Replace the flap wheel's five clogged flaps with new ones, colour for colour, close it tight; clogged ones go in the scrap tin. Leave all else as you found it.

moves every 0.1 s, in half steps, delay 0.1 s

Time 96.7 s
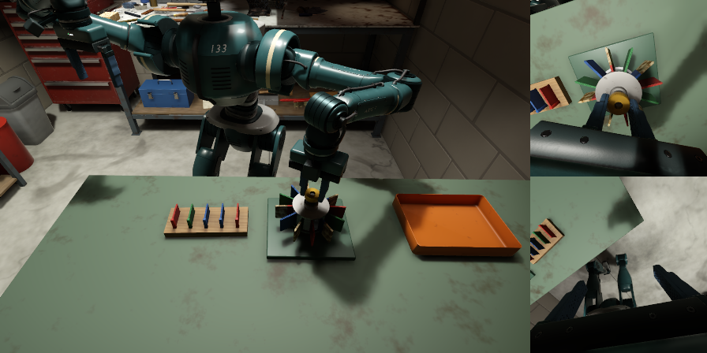C542 R396574422500600500409500541110e344543471 L528618362500600500588501452033e582578412

L500500500500452500500
L500500500500410500500
L500500500500390500500
L500500500500386500500
L500500500500386500500
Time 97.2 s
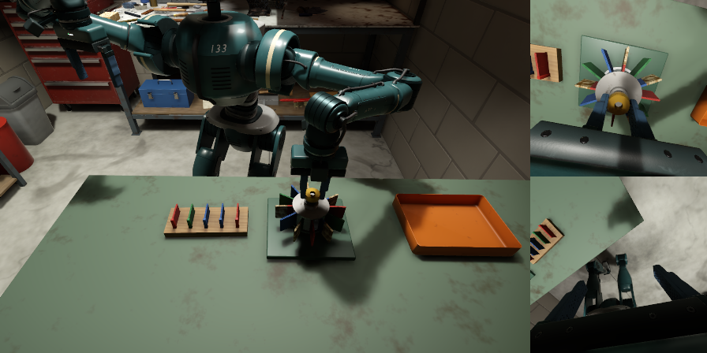C542 R396574422500600500409500541110e344543471 L528618362499600500600501504033e583577412

L500500500500384500500
L500500500502384499500
L500498500502384499500
L500498500502386499500
L500498500502386499500
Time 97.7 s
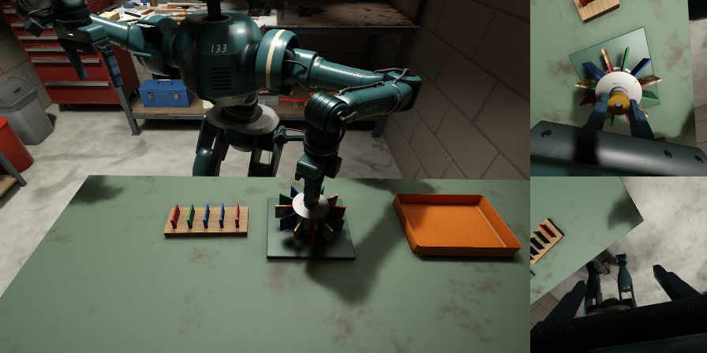C542 R396574422500600500409500541110e344543471 L528618362499600500545501589033e583577412

L500496500502384499500
L500496500502384499500
L500496500503384500500
L500494500503384500500
L500494500503386500500e502496499
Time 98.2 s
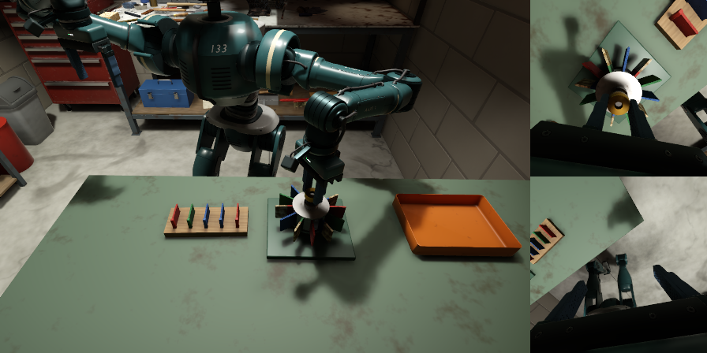C542 R396574422500600500409499541110e344543471 L528618362500600499444500583033e583578412

L500494500501386502500
L500494500500384500500
L498496501501384502500
L498500501500384500500
L501500502502386499500
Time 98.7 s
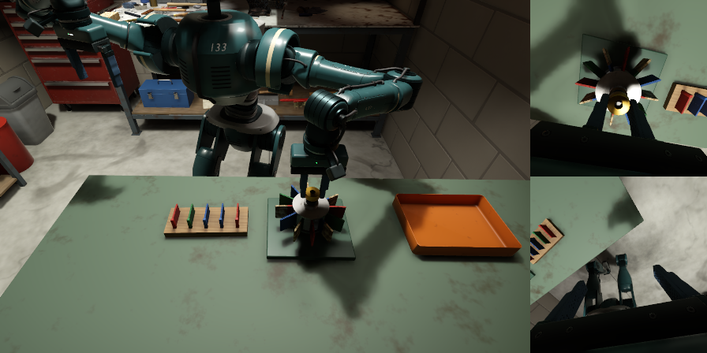C542 R396574422500600500409500541110e344543471 L528617362499600500400499492033e583577412

L500500500502386499500
L500500500500384500500
L500498500500384500500
L500498500500386500500
L500500500500386500500
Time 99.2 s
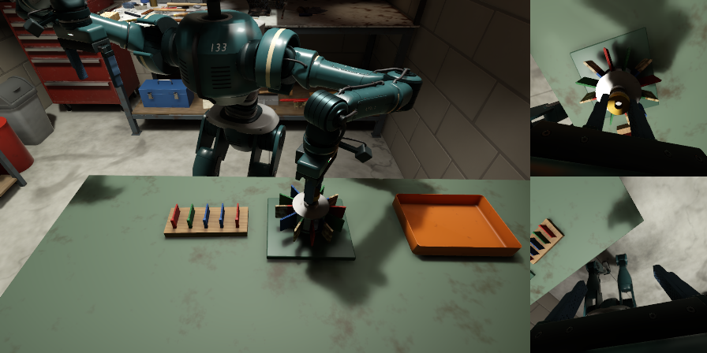C542 R396574422500600500409500541110e344543471 L528617362500600500458500409033e582577412

L500500500500392500500
L500500500500432500500
L500500500500474500500
hold
hold
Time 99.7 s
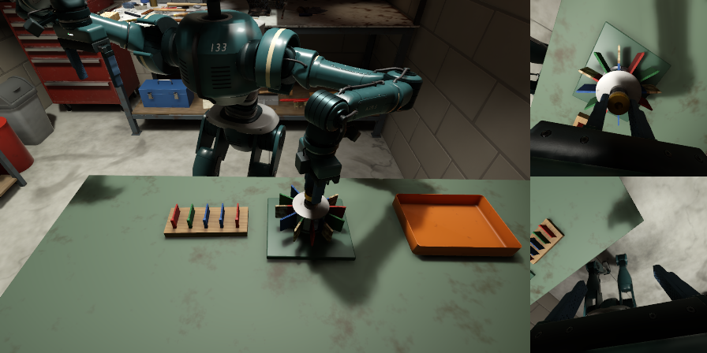C542 R396574422500600500409500541110e344543471 L528617362499600500529500404033e583577412

L501474502
L507452502500504500500
L537446512500524500500
L570456522500546500500e530382581
L598472533500564500500e527366613
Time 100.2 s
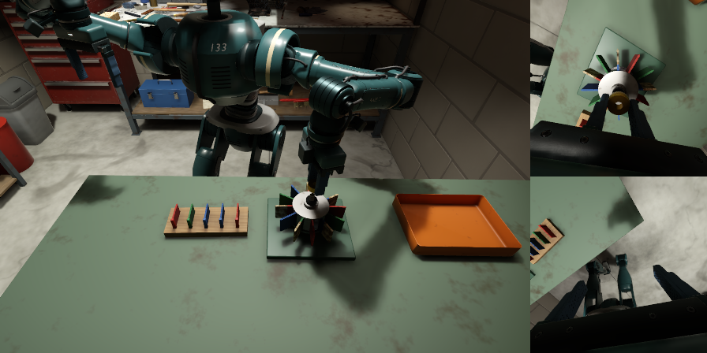C542 R396574422500600500409500541110e344543471 L531610363499600500522500402033e584573414

L614492536500574500500e516400619
L618516538500576500500e509440607
L611536536500572500500
L592562530500562500500
L571584523500548500500
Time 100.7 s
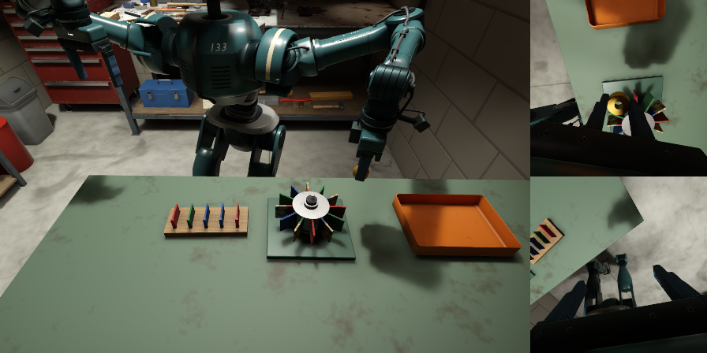C542 R396574422500600500409500541110e344543471 L559610373499600499460499408033e588550442

L545600516502532499500
L525606509502518499500
L511608504
L501600502
L498576501
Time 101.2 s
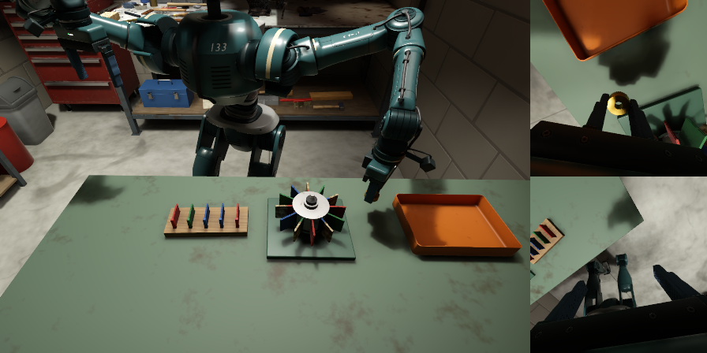C542 R396574422500600500409500541110e344543471 L571636376499600500437500422033e588552443

L498548501500502500515
L500522500
hold
L500500500
hold
